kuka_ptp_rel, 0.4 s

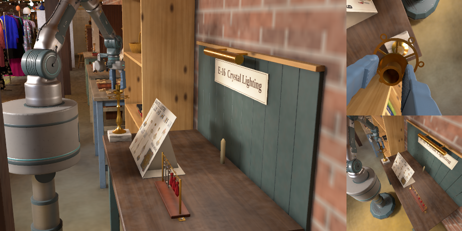R joints -36 34 104 0 43 0, 470 321 297, 0 0 -100, -58 81 0, 46. Torso joints 414. Base. Camera -264 -1781 681, 45 86 -24, 89 -46 0

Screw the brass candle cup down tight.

PTP_REL {A1 0.28, A2 -0.01, A3 -0.07, A4 -0.04, A5 0.26, A6 -0.24}
GRIP(25.8)
